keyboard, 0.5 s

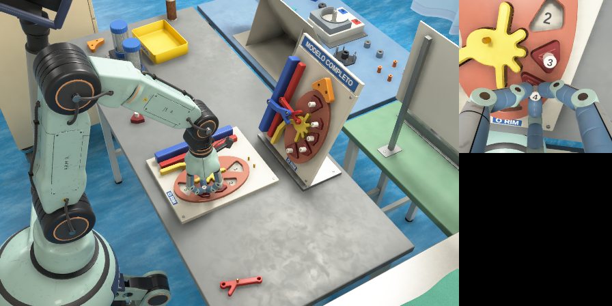R -64 1057 866, 2 100 1, 17 1 -99, 8, tips 0 -12 145, 10 6 145, -10 5 145. Base. Camera 1104, 0 73 68, 100 0 0

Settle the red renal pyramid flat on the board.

> z18 thumb 0 -18 6 index 22 13 10 middle -23 12 9
